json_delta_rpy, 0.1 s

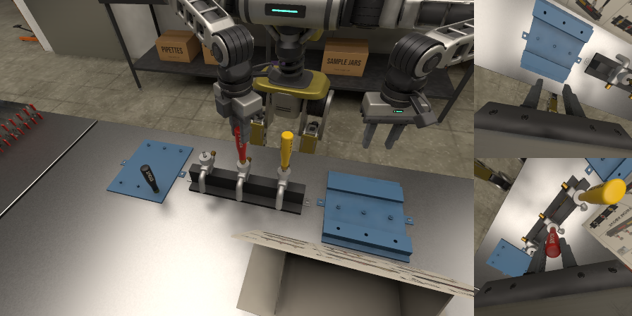R 482 14 1084, 0 0 -100, 50 87 0, 26. L 378 313 1057, 1 0 -100, 29 -96 0, 40. Base. Camera 896 223 1498, -60 -33 -73, -40 91 -8

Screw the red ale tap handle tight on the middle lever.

{"right": {"rotation": {"roll": 0.0, "pitch": 0.0, "yaw": -12.0}, "grip": 0.00}}
